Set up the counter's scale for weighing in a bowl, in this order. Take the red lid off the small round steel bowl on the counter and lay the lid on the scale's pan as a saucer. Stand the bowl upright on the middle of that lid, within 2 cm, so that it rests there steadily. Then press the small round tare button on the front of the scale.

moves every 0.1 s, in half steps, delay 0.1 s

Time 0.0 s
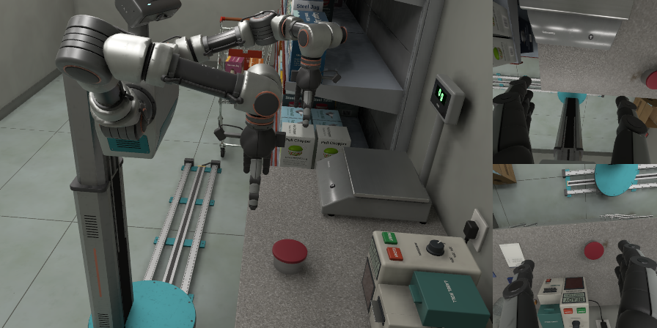C529 R510639476500600500506500600126t500425645i523574647m500574647r477574647e430564462 L551641589500600500494500400126t500576645i523426647m500426647r477426647e521595666

hold
B500498496
B500492485
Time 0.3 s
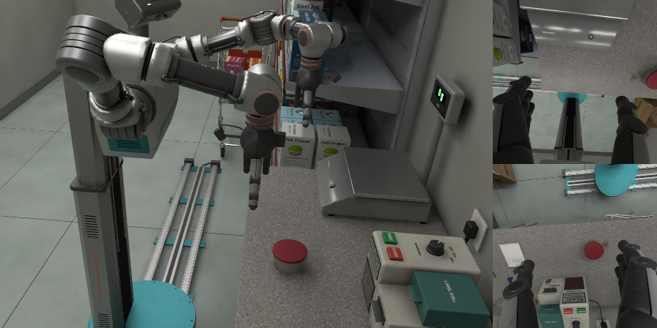C529 R509639475500600500507500600126t500425645i523574647m500574647r477574647e429564462 L551641588500600500493500400126t500576645i523426647m500426647r477426647e521595665

B500484471
B500476457
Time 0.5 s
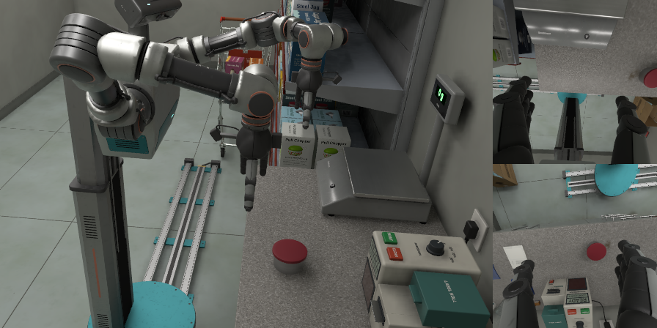C529 R505639470500600499511501599126t500425645i523574647m500574647r477574647e424564458 L551641581500600499490499401126t500576645i523426647m500426647r477426647e524595657

B501470446
B503465437
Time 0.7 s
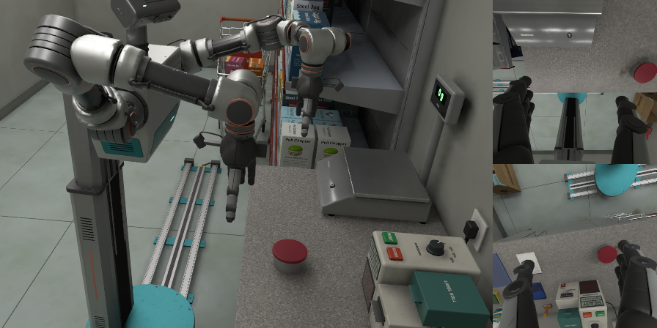C529 R494639455500600500519500598126t500425645i523574647m500574647r477574647e412564451 L549641562500600500481500402126t500576645i523426647m500426647r477426647e528595642

B505462432
B507460429
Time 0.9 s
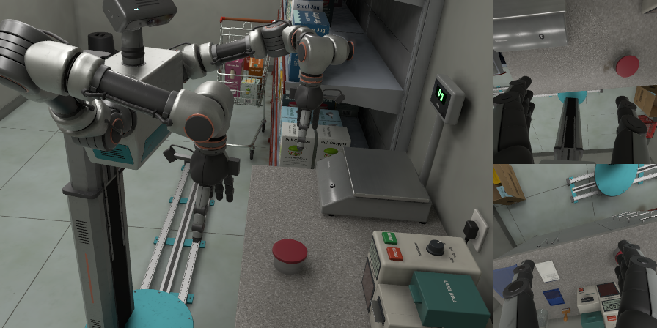C529 R475639434500600500532500595126t500425645i523574647m500574647r477574647e397564443 L543641533500600500469500405126t500576645i523426647m500426647r477426647e533595620

B509461430
B511464433
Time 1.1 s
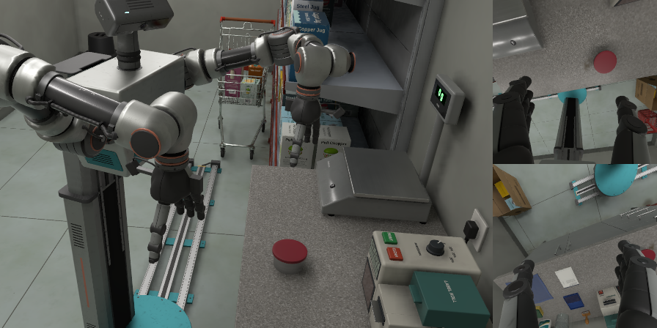C529 R458639419500600500542500591126t500425645i523574647m500574647r477574647e382564437 L537641510500600500458500409126t500576645i523426647m500426647r477426647e536595597

B511469439
B510474449
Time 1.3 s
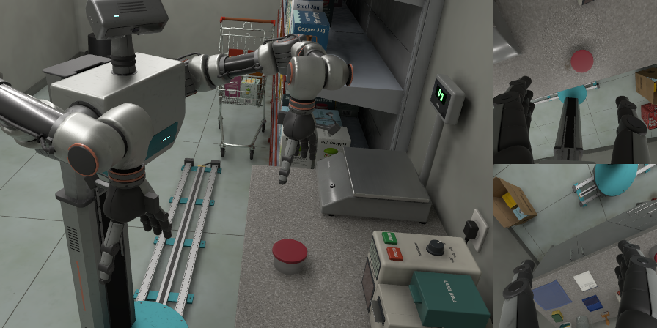C529 R444640408500600501550499587126t500425645i523574647m500574647r477574647e368564432 L531641491500600501450500413126t500576645i523426647m500426647r477426647e537595577

B509481461
B507488474
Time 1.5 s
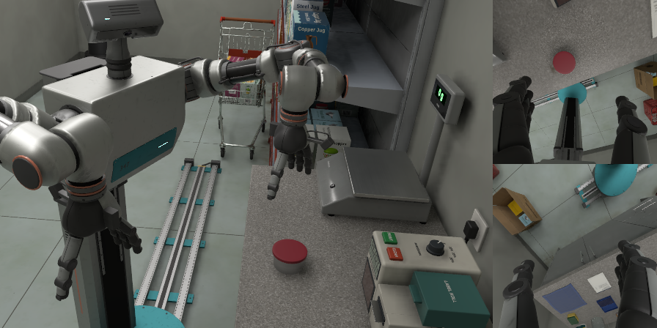C529 R435640402501600501555499584126t500425645i523574647m500574647r477574647e360564430 L526641480500600500446500416126t500576645i523426647m500426647r477426647e538595564

B503494488
hold
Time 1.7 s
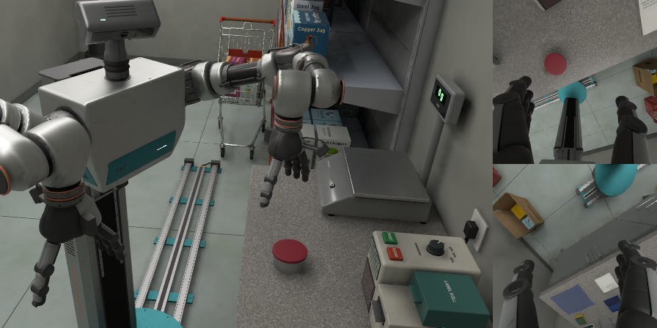C529 R433640400500600500556499583126t500425645i523574647m500574647r477574647e357564430 L526641478500600500445500417126t500576645i523426647m500426647r477426647e538595559

hold
hold
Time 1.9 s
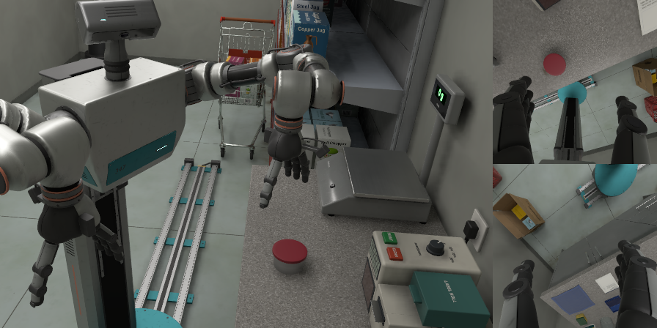C529 R434639402500600500555500583126t500425645i523574647m500574647r477574647e357564430 L526641479500600500445500417126t500576645i523426647m500426647r477426647e538595560

hold
hold
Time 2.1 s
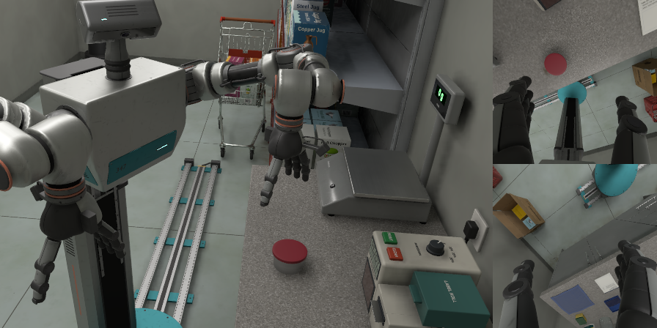C529 R434639402500600500555500583126t500425645i523574647m500574647r477574647e357564430 L526641479500600500445500417126t500576645i523426647m500426647r477426647e538595560

hold
hold
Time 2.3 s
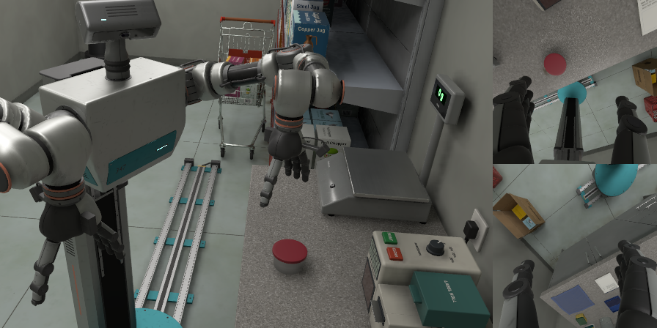C529 R434639401500600500556500583126t500425645i523574647m500574647r477574647e357564430 L526641478500600500445500417126t500576645i523426647m500426647r477426647e538595560

hold
hold
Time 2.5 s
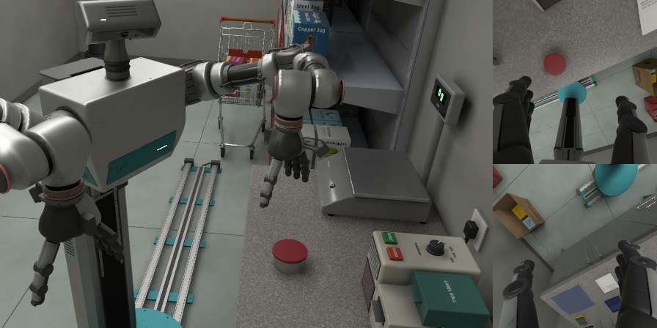C529 R434639401500600500556500583126t500425645i523574647m500574647r477574647e357564430 L526641479500600500445500417126t500576645i523426647m500426647r477426647e538595560

Ri500504499r500504499
Ri500512494r500512494
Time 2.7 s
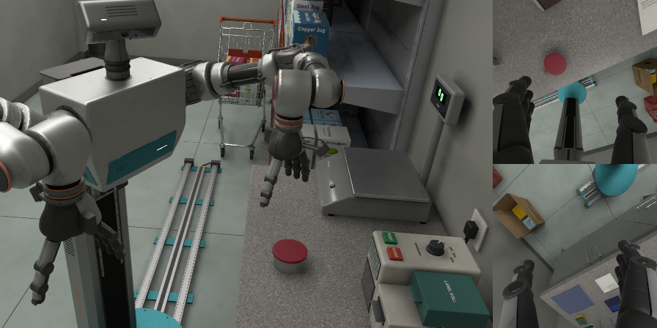C529 R434639401500600500556500583126t500425645i523576646m500574647r477576646e357564430 L526641479500600500445500417126t500576645i523426647m500426647r477426647e538595560

Ri500518490r500518490
Ri500517490r500517490
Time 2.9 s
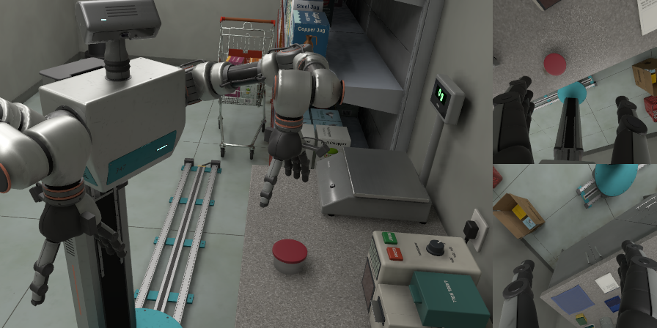C529 R434639401500600500556500583126t500425645i523584642m500574647r477584642e357564430 L526641478500600500445500417126t500576645i523426647m500426647r477426647e538595560

Ri500514491r500514491
Ri500511492r500511492
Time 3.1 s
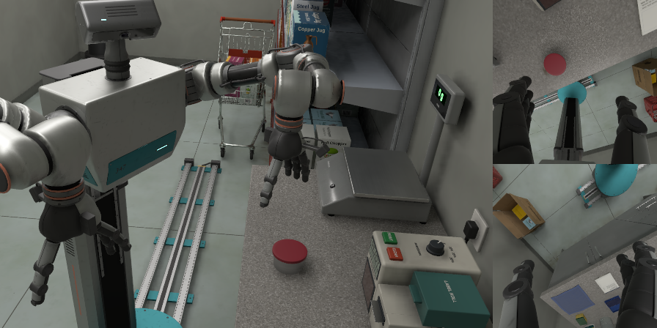C529 R434639401500600500556500583126t500424645i523595635m500574647r477595635e357564430 L526641479500600500445500417126t500576645i523426647m500426647r477426647e538595560

Ri500509493r500509493
hold
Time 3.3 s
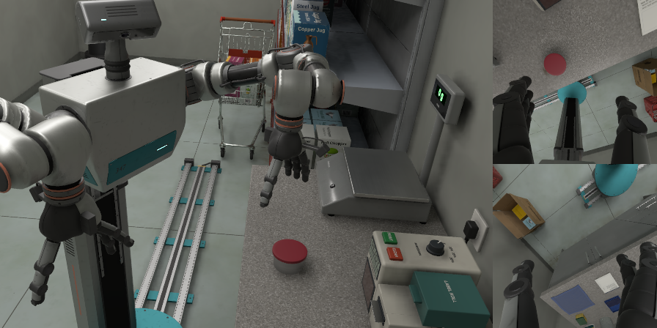C529 R434639401500600500556500583126t500424645i523601630m500574647r477601630e357564430 L526641479500600500445500417126t500576645i523426647m500426647r477426647e538595560

L500502500t500498500i500502500m500502500r500502500
L504514507500502500500t500493500i500507500m500507500r500507500
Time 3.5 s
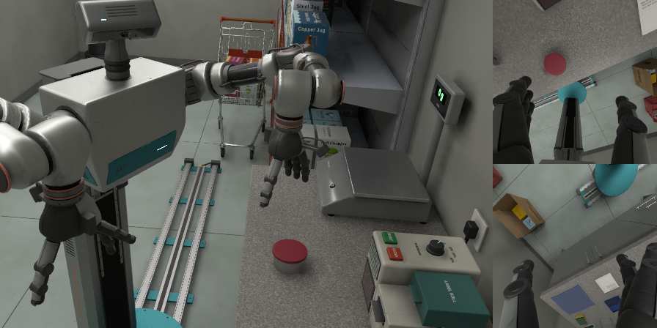C529 R434639401500600500556500583126t500424645i523603629m500574647r477603629e357564430 L526641479500600500445500417126t500574645i523428647m500428647r477428647e538595560

L508532516500504500500t500491501i500504501m500504501r500504501
L515550525500508500500t500484504i500507502m500507502r500507502
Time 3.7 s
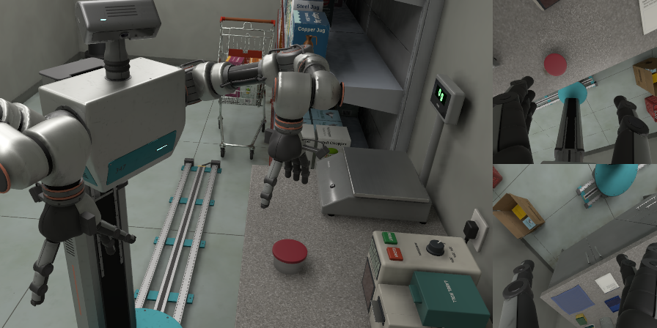C529 R434639401500600500556500583126t500424645i523603629m500574647r477603629e357564430 L527644480500600500444500417121t500570645i523431647m500431647r477431647e540597562

L518566532500512500500t500500499i500502500m500502500r500502500
L520578538500516500500t500500499i500503499m500503499r500503499
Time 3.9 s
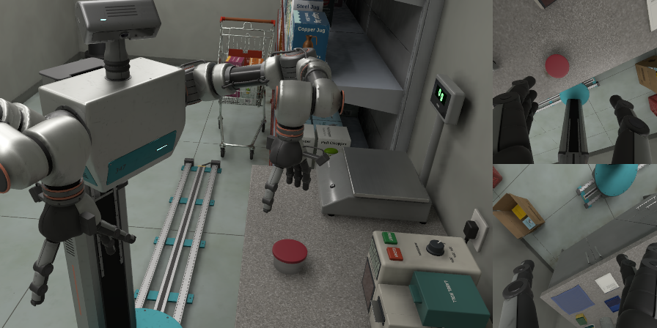C529 R434639401500600500556500583126t500424645i523603629m500574647r477603629e357564430 L529651484500600500440500420112t500564647i523434648m500434648r477434648e542601565

L521584542500518500500t500502498
L521584542500516500500t500499499
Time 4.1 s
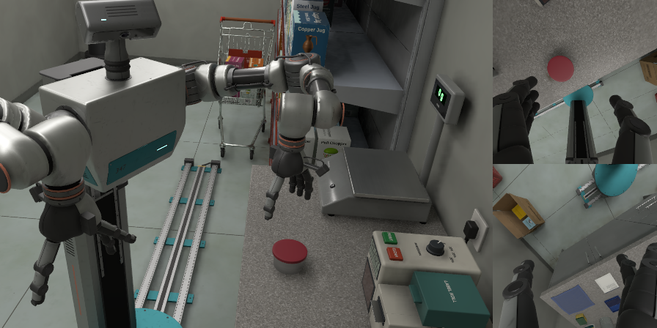C529 R434639401500600500556500583126t500424645i523603629m500574647r477603629e357564430 L532663489500600500433500426113t500566646i523435647m500435647r477435647e546606570

L520578538500516500500t500482503i500509502m500509502r500509502
L517568535500514500500t500501500i500501500m500501500r500501500
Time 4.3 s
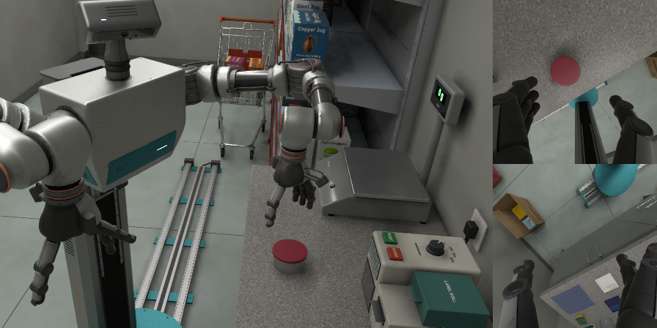C529 R434639401500600500556500583126t500424645i523603629m500574647r477603629e357564430 L533670493500600500430500429109t500563646i523436647m500436647r477436647e548611574

L514560530500510500500t500494501i500504501m500504501r500504501
L512550524500506500500t500481500i500510501m500510501r500510501
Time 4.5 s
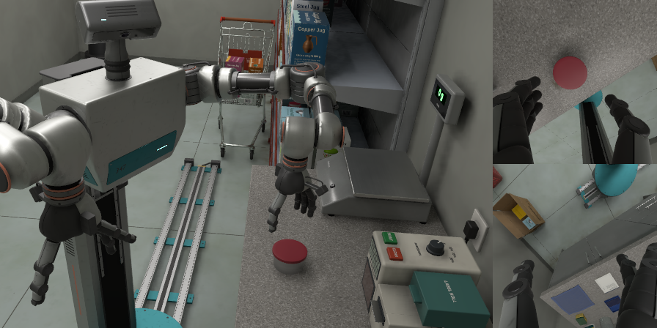C529 R434639401500600500556500583126t500424645i523603629m500574647r477603629e357564430 L535678497500600500427500432103t500559647i523439648m500439648r477439648e550614578

L511540520t500501500i500500499m500500499r500500499
L508530516500502500500t500509498i500495499m500495499r500495499
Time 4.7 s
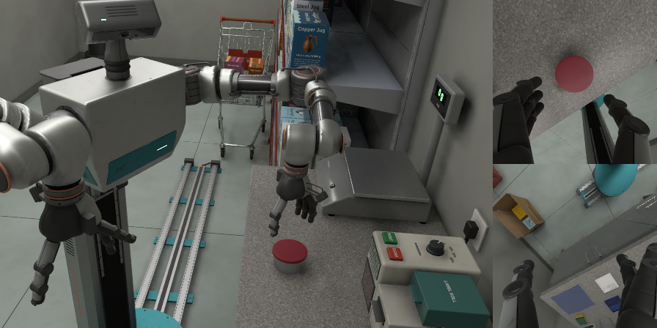C529 R434639401500600500556500583126t500424645i523603629m500574647r477603629e357564430 L536681498500600500426500432090t500551648i523444648m500444648r477444648e551617580

L505524513
L504514507i500496499m500496499r500496499
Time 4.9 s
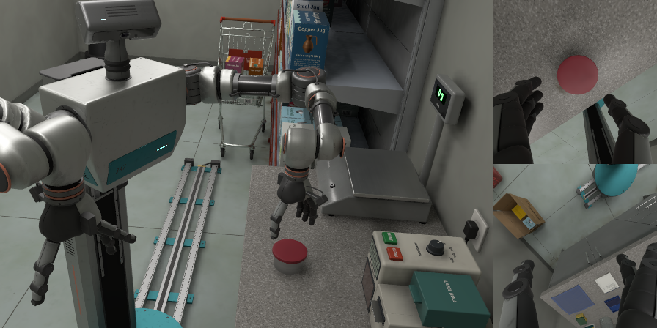C529 R434639401500600500556500583126t500424645i523603629m500574647r477603629e357564430 L537684500500600500426500433106t500562646i523438647m500438647r477438647e551618581

hold
hold
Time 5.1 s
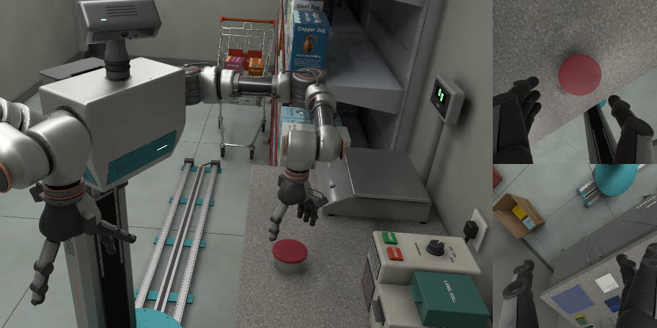C529 R434639401500600500556500583126t500424645i523603629m500574647r477603629e357564430 L537684500500600500426500433110t500564645i523437647m500437647r477437647e551618582

hold
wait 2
R502504501503502497500
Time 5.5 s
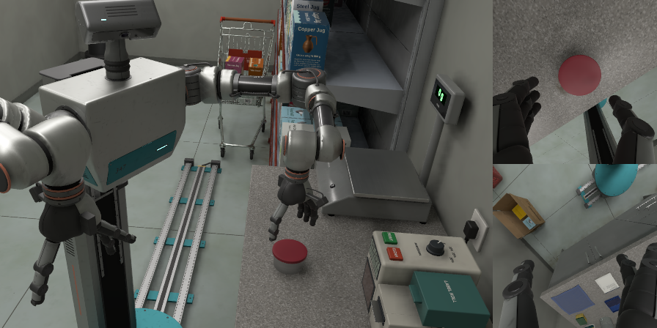C529 R434639401500600500556500583126t500424645i523603629m500574647r477603629e357564430 L537684500500600500426500433110t500565645i523437647m500437647r477437647e551618582

R508510506508504490500
R515516511515508480500e474526488
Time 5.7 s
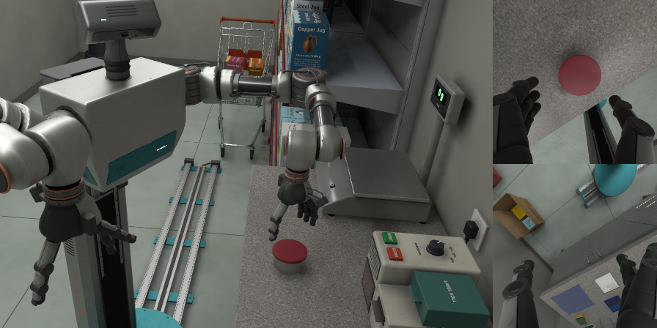C529 R435640402504600503557496582126t500424645i523603629m500574647r477603629e356566428 L537684500500600500426500433110t500565645i523437647m500437647r477437647e551618582

R522520515524512471500e467536484 Le500492498
R532524519528516464500e459552477
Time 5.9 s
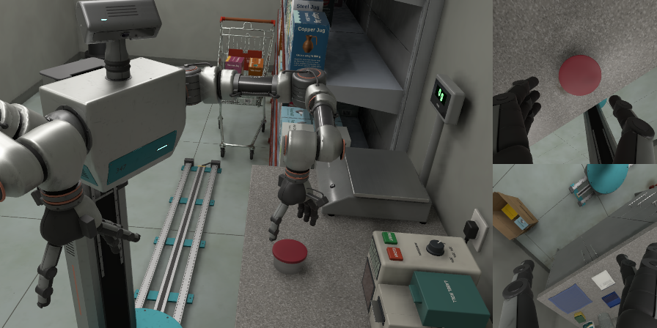C529 R437642403511599509559487580126t500424645i523603629m500574647r477603629e353569427 L537684500500600500426500433110t500565645i523437647m500437647r477437647e551618582

R542522520534520456500e452566473
R552518520541526450500e450582467
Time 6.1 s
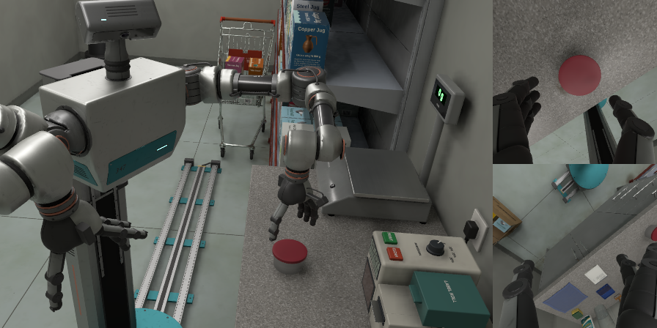C529 R441644406526595518560469573126t500424645i523603629m500574647r477603629e348576424 L537684500500600499426500433110t500565645i523437647m500437647r477437647e551617582

R561514520548530447500e452598465
R569510513554536445500e458610465
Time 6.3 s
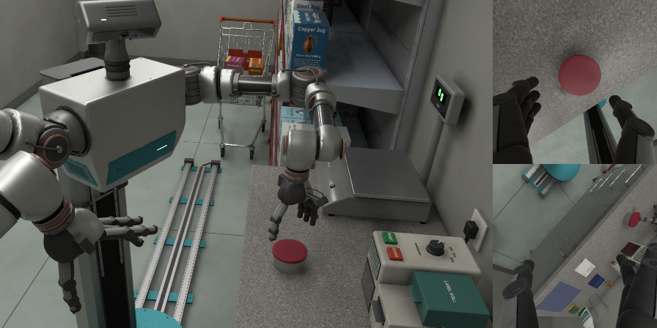C529 R450646409551580532558440555126t500424645i523603629m500574647r477603629e343586420 L537684500500600499426500433110t500565645i523437647m500437647r477437647e551617582

R576506508559540448500e466622465
R579506501564542453500e479638464
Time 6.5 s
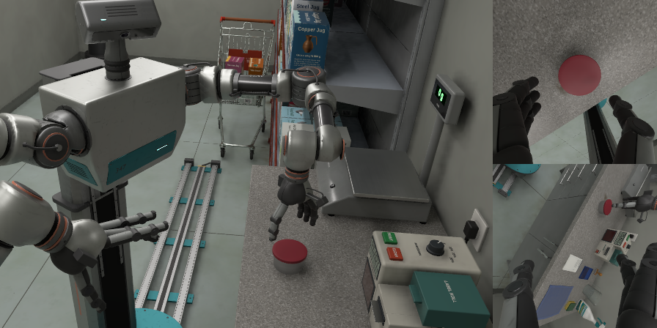C529 R456646410566565537553424538126t500424645i523603629m500574647r477603629e339599416 L537684500500600500426500433110t500565645i523437647m500437647r477437647e551617582

R584514497570544460500e494642467
R588526498575544469500e515642469
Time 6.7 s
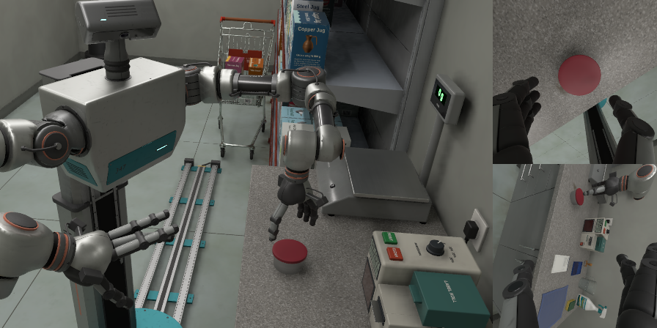C529 R465646410581543539543410509126t500424645i523603629m500574647r477603629e339614412 L537684500500600500426500433110t500565645i523437647m500437647r477437647e551617582

R592542506577540479500e528640472
R596560521576534491500e548636480
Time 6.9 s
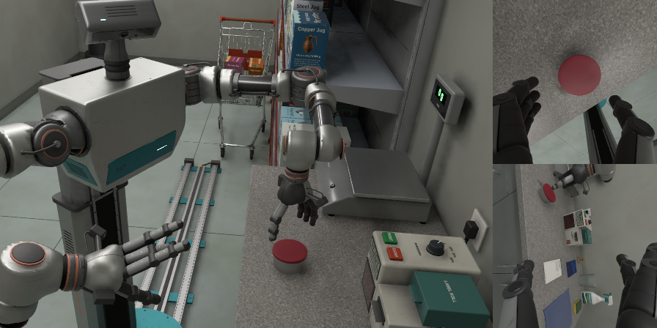C529 R475649409591523535532409476126t500424645i523603629m500574647r477603629e342630409 L537684500500600500426500433110t500565645i523437647m500437647r477437647e551617581

R600574543575526504500e566626483
R600582570572516515500e577610487
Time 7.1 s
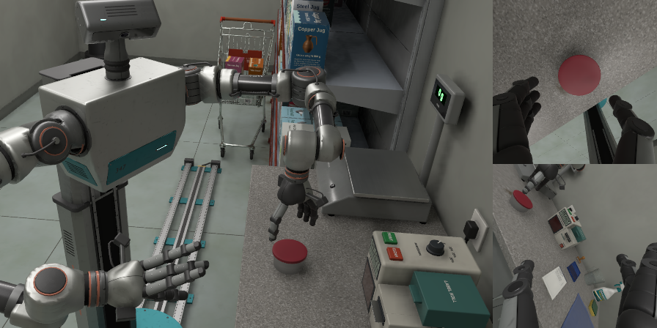C529 R485656412595512530527419447126t500424645i523603629m500574647r477603629e349644407 L537684500500600500426500433110t500565645i523437647m500437647r477437647e551617581

R595586598566508523500e587600493
R584586621559500529500
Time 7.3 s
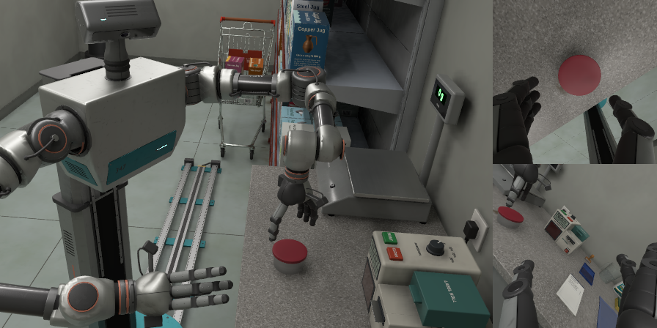C529 R499668424595510529530444423126t500424645i523603629m500574647r477603629e359655406 L537684500500600500426500433110t500565645i523437647m500437647r477437647e551617581

R570580639550492533500
R556570647539486533500
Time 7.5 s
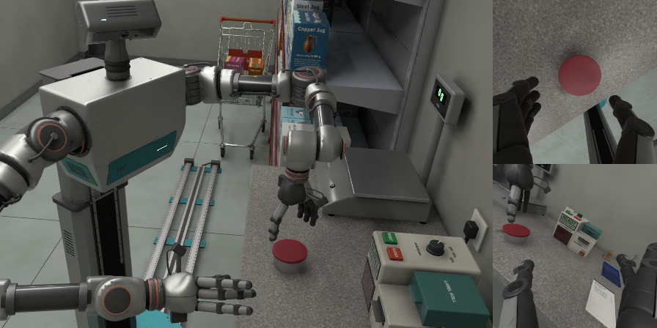C529 R507677439593515535538464415126t500424645i523603629m500574647r477603629e369664407 L537684500500600500426500433110t500565645i523437647m500437647r477437647e551617581

R539558645531482533500e582544508
R523546632524480531500e572532509
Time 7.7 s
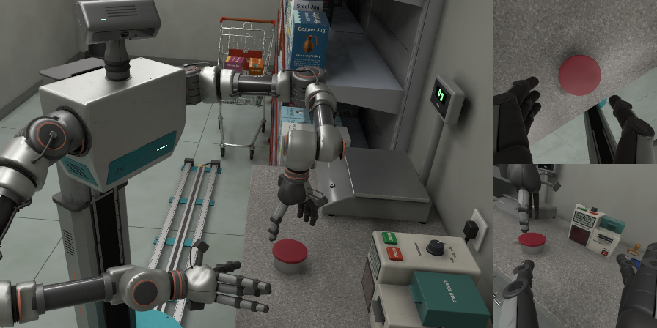C529 R511683451589520541545477414126t500424645i523603629m500574647r477603629e378669408 L537684500500600500426500433110t500565645i523437647m500437647r477437647e551617581

R510536613517480525500
R502526588511484520500
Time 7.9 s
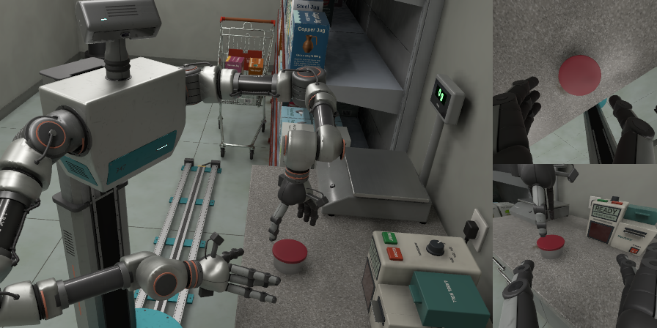C529 R513687466583525549553489416126t500424645i523603629m500574647r477603629e385672409 L537684500500600500426500433110t500565645i523437647m500437647r477437647e551617581

R499516560506488515500
R498506532
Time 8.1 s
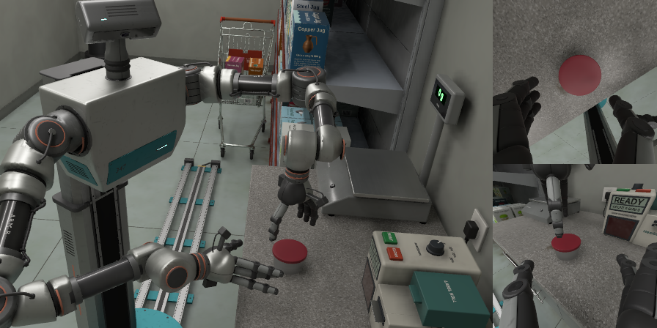C529 R513690476578529556559497419126t500424645i523603629m500574647r477603629e389673409 L537684500500600500426500433110t500565645i523437647m500437647r477437647e551617581

R498502509500498502500
hold
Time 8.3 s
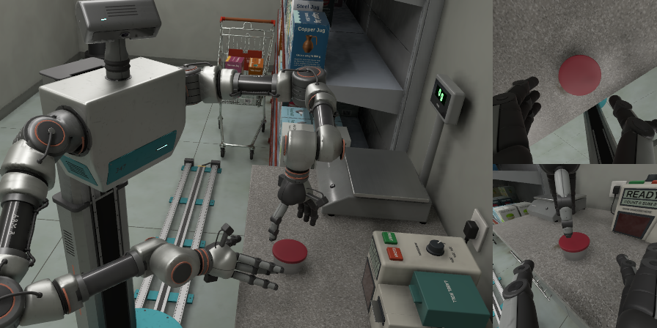C529 R512691477577530556560498420126t500424645i523603629m500574647r477603629e389673409 L537684500500600500426500433110t500565645i523437647m500437647r477437647e551617581

hold
hold
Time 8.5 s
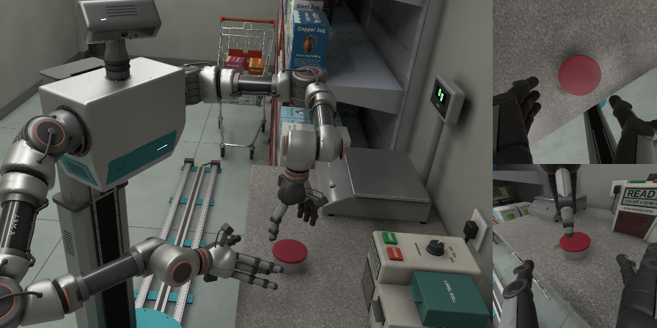C529 R512691477577530556560498420126t500424645i523603629m500574647r477603629e389673409 L537684500500600500426500433110t500565645i523437647m500437647r477437647e551617581

R513514509t500504500m500496500 L502516491
R525532518t500505500m500495500 L504534483
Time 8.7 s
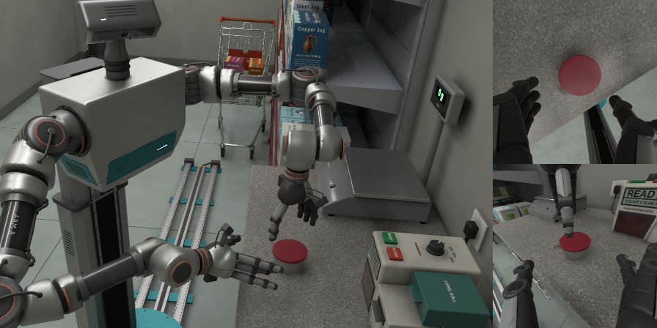C529 R513691477577530556560497420126t500425645i523603629m500574647r477603629e390674410 L537685500500600500426500433110t500565645i523437647m500437647r477437647e551618581

R535544524 L508544482
R543548530t500504500m500496500 L506546484
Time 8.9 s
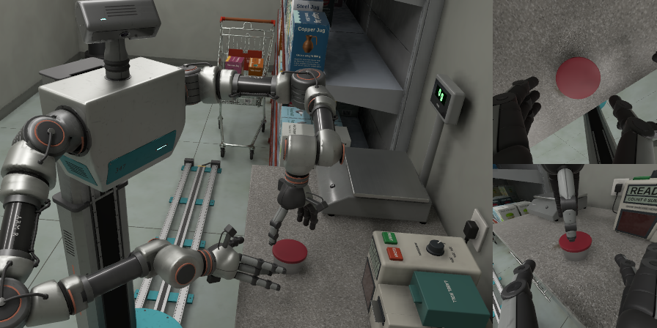C529 R517697480577530557560498420122t500429645i523603629m500569647r477603629e394678413 L538691497500600500426500433110t500565645i523437647m500437647r477437647e551621578

R549544537t500504501m500493502 L501542489500500500500
R551534539t500519504i500497502m500470504r500497502 L501534496
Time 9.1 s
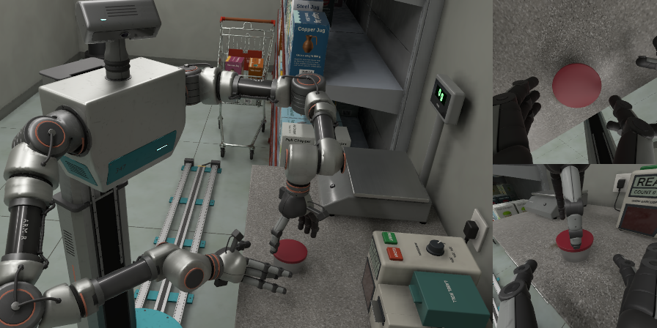C529 R523702484577530557560498420118t500431645i523603629m500566647r477603629e400683417 L538695496500600500426500433110t500565645i523437647m500437647r477437647e550623577

R549522537t500502500i500499500m500499500r500499500 L500526500
R545512532t500515502i500498501m500478501r500498501 L500518500
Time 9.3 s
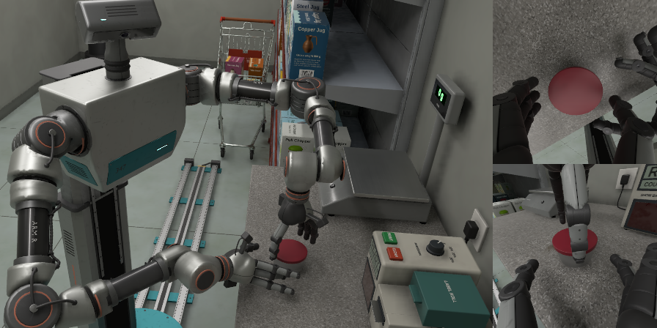C529 R527704488577530557560498420097t500438647i523601631m500553650r477601631e405686421 L538698496500600500426500433110t500565645i523437647m500437647r477437647e550625576

R538506528t500493497i500502498m500515496r500502498 L500510500
R533504523i500502499r500502499
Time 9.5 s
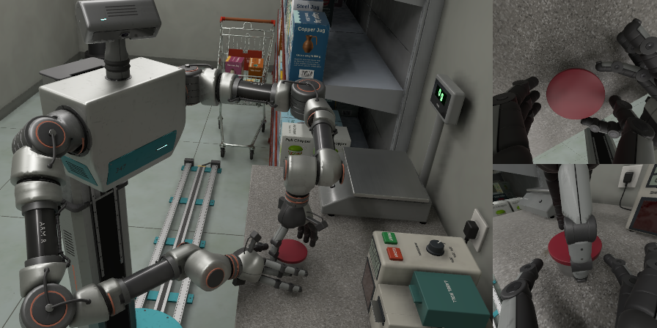C529 R533705492577530557560498420091t500441648i523601630m500550650r477601630e410688424 L538700496500600500426500433110t500565645i523437647m500437647r477437647e550626576

R525504516
R516502513
